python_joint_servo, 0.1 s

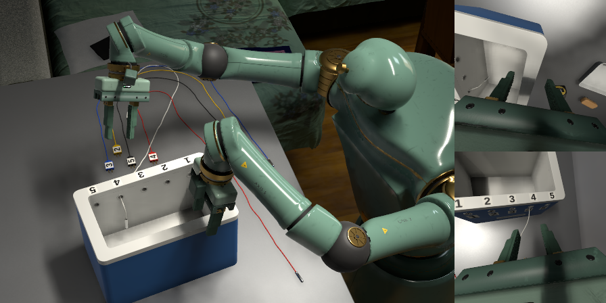R joints 113 31 -43 62 128 -125 160, 714 -228 222, 32 47 -82, 93 -1 36, 40. L joints 124 10 -70 73 139 -139 114, 628 40 186, 20 -2 -98, 2 100 -2, 60. Torso joints 113. Camera 978 896 1302, -30 -64 -71, -91 42 0
right.servo_j([1.966, 0.542, -0.756, 1.085, 2.226, -2.190, 2.787])
right.gripper.move(0.040)
left.servo_j([2.173, 0.181, -1.222, 1.265, 2.424, -2.426, 1.992])
left.gripper.move(0.060)
torso.move(0.113)

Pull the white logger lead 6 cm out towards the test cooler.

right.servo_j([1.978, 0.552, -0.750, 1.067, 2.264, -2.201, 2.790])
left.servo_j([2.175, 0.253, -1.148, 1.402, 2.337, -2.395, 2.021])
